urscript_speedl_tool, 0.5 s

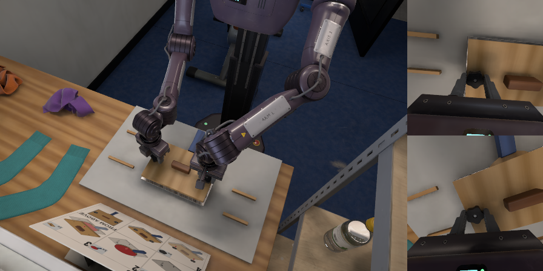R -144 836 434, 0 100 0, 79 0 -62, 36. L 40 836 356, 0 100 1, -92 0 39, 36. Base. Camera 910, 3 84 53, 100 -3 0

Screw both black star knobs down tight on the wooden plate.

speedl(in_tool([0.000, 0.000, 0.001, -0.01, 0.00, 1.21]), a=5) # right
rq_move(192) # right
speedl(in_tool([-0.001, 0.000, 0.000, 0.01, -0.01, 1.24]), a=5) # left
rq_move(192) # left
set_base([0.000, 0.000, 0.000])
